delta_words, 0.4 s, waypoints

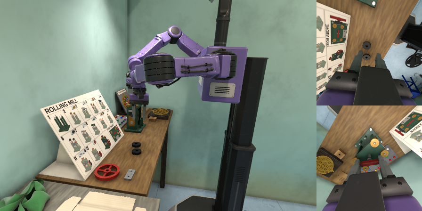R -137 247 1109, 1 100 1, -68 1 -73, 53. L -86 300 894, 0 100 1, 100 0 -1, 40. Base. Camera 452, 1 25 97, 100 -4 0

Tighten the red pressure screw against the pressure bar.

R left 18 down 1 away 17 open 13 L right 0 B500500500
